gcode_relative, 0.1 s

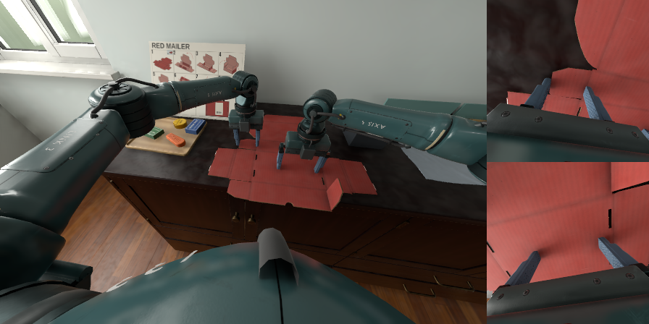R 485 -109 15, 1 0 -100, 1 -100 0, 110. L 582 69 18, 0 -6 -100, 0 -100 6, 62. Base. Head 9 46. Camera 107 13 402, 69 10 -72, 15 -99 0

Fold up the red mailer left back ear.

T1 G91 G1 X0.0 Y0.0 Z0.0 A0.0 B0.0 C0.0 S110.0
T2 G91 G1 X0.3 Y-0.1 Z4.8 A-1.0 B-0.2 C-0.5 S61.7
